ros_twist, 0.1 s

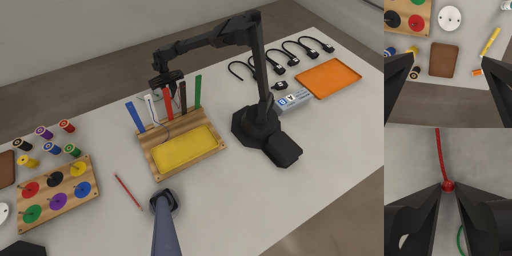R 395 -247 13, -21 2 -98, 9 100 0, 13. L 301 470 321, -3 2 -100, -1 100 2, 66. Camera -105 -36 651, 41 -27 -87, -55 -84 0

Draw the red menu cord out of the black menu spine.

right_twist: {linear: {x: 0.000, y: 0.000, z: 0.000}, angular: {x: 0.00, y: 0.00, z: 0.00}}
right_gripper: {position: 0.025}
left_twist: {linear: {x: 0.000, y: 0.000, z: 0.000}, angular: {x: 0.00, y: 0.00, z: 0.00}}
left_gripper: {position: 0.066}
